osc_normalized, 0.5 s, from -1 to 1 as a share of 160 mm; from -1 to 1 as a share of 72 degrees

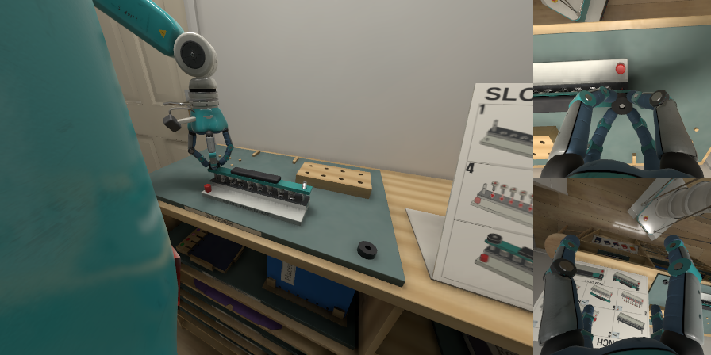R 383 -167 317, 0 0 -100, 0 100 0, 126, tips 0 -73 123, 72 0 123, 0 72 123, -72 0 123. L 254 482 95, 0 -1 -100, -95 30 0, 22, tips 0 18 123, 18 0 123, 0 -18 122, -18 0 123. Base. Head 55 28. Camera 128 75 265, 51 72 -47, 82 -57 0

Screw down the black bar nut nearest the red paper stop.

[0.000, 0.000, 0.000, 0.000, 0.000, 0.000, -1.00, 0.000, 0.000, 0.000, 0.000, 0.000, 0.000, 0.000, 0.000, 0.000, 0.000, 0.000, 0.000, -0.005, 0.000, 0.011, -0.004, -0.004, 0.365, 0.54, 0.000, 0.088, 0.030, 0.113, -0.006, 0.047, 0.000, -0.093, 0.035, -0.101, -0.006, 0.039, 0.000, 0.000, 0.000, 0.000, 0.000]
